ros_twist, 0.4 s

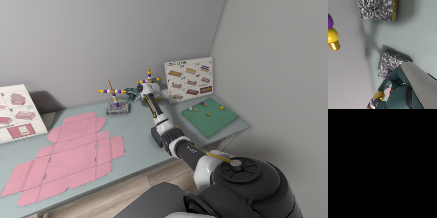R 739 -221 170, 79 61 8, 15 -7 -99, 5, tips 15 32 124, 16 60 125, 7 44 68, -10 40 60, -21 40 54. Base. Head -35 41. Camera 93 -52 628, 57 -43 -70, -58 -81 4

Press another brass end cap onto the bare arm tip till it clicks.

twist: {linear: {x: 0.006, y: -0.004, z: 0.001}, angular: {x: -0.01, y: -0.01, z: 0.07}}
gripper: {position: 0.000}
thumb: {thumb_x: 0.000, thumb_y: 0.000, thumb_z: 0.000}
index: {index_x: 0.000, index_y: 0.000, index_z: 0.000}
middle: {middle_x: 0.000, middle_y: 0.000, middle_z: 0.000}
ring: {ring_x: 0.000, ring_y: 0.000, ring_z: 0.000}
little: {little_x: 0.000, little_y: 0.000, little_z: 0.000}
cmd_vel: {linear: {x: 0.000, y: 0.000}, angular: {z: 0.000}}
head: {pan: 0.00, tilt: 0.00}
